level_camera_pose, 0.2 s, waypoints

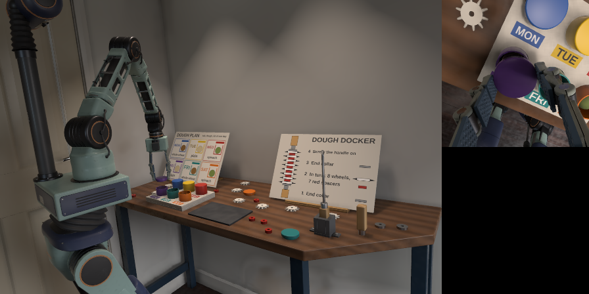R -315 353 1415, 1 100 0, 100 -1 3, 56. Base. Camera 472, -1 17 99, 100 8 0
R421588604501600500600499503056 B500500500

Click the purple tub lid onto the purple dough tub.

R420589604500600501600500503046
